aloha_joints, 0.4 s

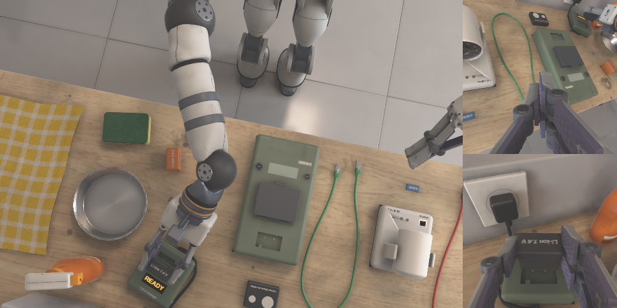R joints 120 -4 52 29 78 51 69, 744 -142 98, 81 -29 -50, -34 -94 0, 46. L joints 170 -10 -47 107 81 -81 99, 455 265 177, 59 -54 -60, -32 -84 44, 0. Torso joints 417. Camera 632 -33 990, -14 -3 -99, -21 98 0
[2.965, -0.181, -0.825, 1.872, 1.417, -1.410, 1.725, 0.00, 2.098, -0.072, 0.913, 0.512, 1.355, 0.896, 1.196, 0.38, 0.417]

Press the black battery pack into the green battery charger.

[2.964, -0.180, -0.825, 1.872, 1.417, -1.411, 1.725, 0.00, 2.106, -0.058, 0.891, 0.575, 1.327, 0.896, 1.255, 0.30, 0.417]
